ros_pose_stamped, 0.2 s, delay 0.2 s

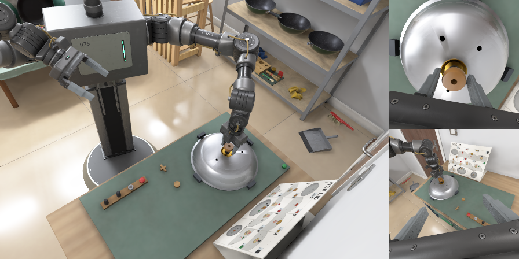R 399 -66 1321, 46 69 -56, 85 -53 4, 110. L 551 408 957, 0 0 -100, 96 29 0, 53. Base. Camera 1082 -99 1904, -55 33 -77, 40 91 10
right_pose: {position: {x: 0.3994, y: -0.0656, z: 1.3212}, orientation: {x: -0.766, y: -0.437, z: -0.421, w: 0.211}}
right_gripper: {position: 0.1100}
left_pose: {position: {x: 0.5507, y: 0.4076, z: 0.9574}, orientation: {x: 0.594, y: 0.805, z: -0.002, w: 0.001}}
left_gripper: {position: 0.0528}
base: {forward: 0.0000, left: 0.0000, turn_left: 0.000}

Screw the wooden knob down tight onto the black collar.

right_pose: {position: {x: 0.3995, y: -0.0659, z: 1.3210}, orientation: {x: -0.766, y: -0.437, z: -0.421, w: 0.211}}
left_pose: {position: {x: 0.5504, y: 0.4070, z: 0.9574}, orientation: {x: 0.179, y: 0.984, z: -0.001, w: 0.001}}
